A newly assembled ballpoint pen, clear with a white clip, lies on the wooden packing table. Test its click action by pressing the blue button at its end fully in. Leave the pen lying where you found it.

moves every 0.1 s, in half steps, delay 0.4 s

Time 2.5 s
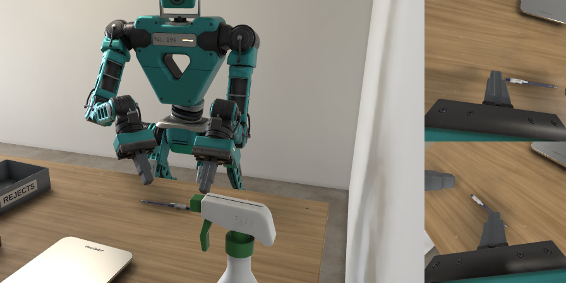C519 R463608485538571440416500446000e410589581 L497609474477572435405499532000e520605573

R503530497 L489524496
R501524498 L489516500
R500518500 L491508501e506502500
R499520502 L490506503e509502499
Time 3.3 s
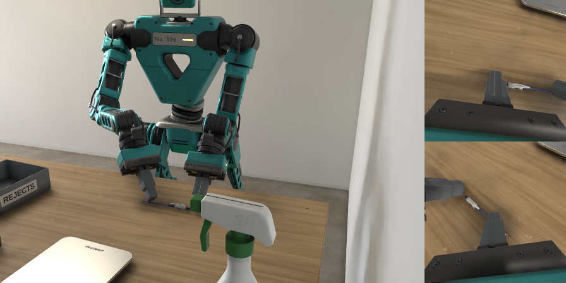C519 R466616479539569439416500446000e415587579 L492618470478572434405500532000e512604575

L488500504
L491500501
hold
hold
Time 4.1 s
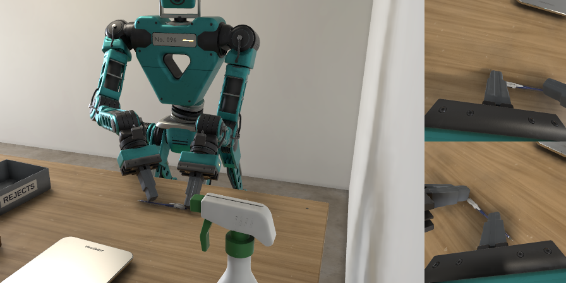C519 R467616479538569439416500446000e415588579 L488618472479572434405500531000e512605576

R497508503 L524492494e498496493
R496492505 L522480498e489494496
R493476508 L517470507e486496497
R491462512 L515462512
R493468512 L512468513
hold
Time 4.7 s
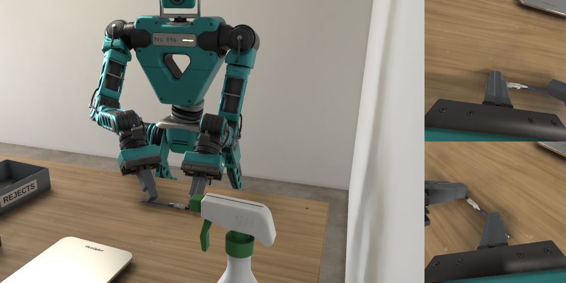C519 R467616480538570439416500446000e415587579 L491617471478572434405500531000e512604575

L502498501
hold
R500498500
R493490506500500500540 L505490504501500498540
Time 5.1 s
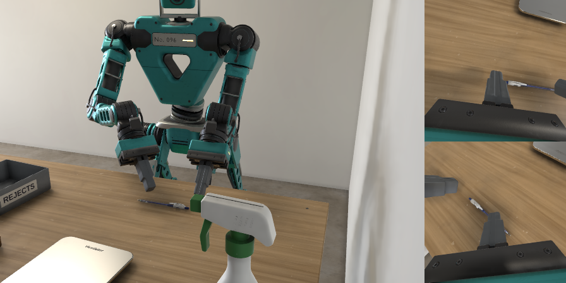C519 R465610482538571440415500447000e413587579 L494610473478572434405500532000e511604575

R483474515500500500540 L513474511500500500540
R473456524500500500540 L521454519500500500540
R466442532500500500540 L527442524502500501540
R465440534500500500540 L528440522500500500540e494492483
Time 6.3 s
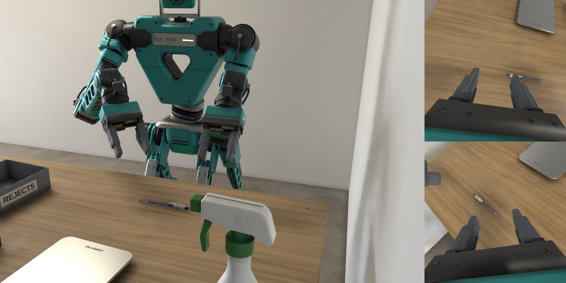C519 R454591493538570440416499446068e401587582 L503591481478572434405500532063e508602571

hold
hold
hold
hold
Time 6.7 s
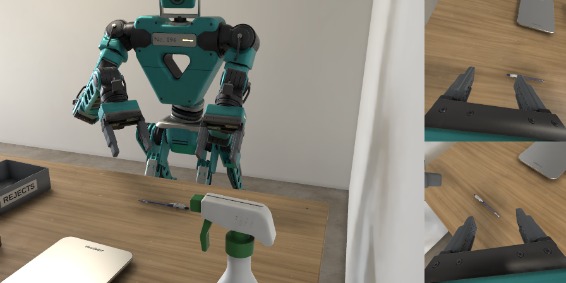C519 R453590493538570440416500446075e401587582 L504590481478572434405500532075e508602570

hold
hold
hold
hold
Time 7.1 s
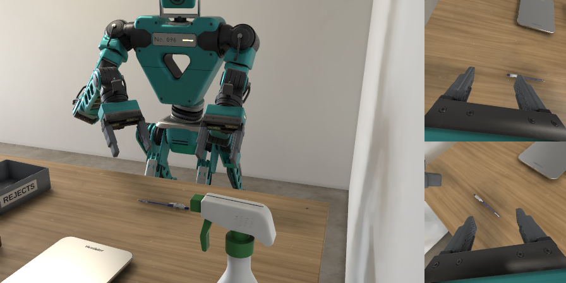C519 R453590493538570440416500446075e401587582 L504590481478572434405500532075e508602570

hold
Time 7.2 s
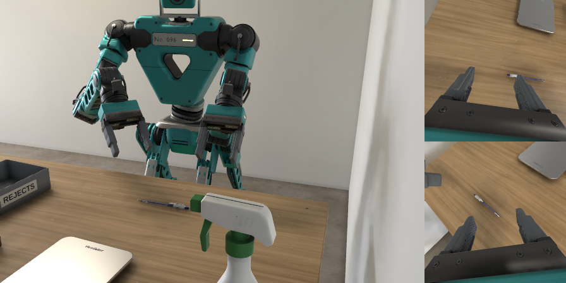C519 R453590493538570440416500446075e401587582 L504590481478572434405500532075e508602570

hold
hold
hold
hold
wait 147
done
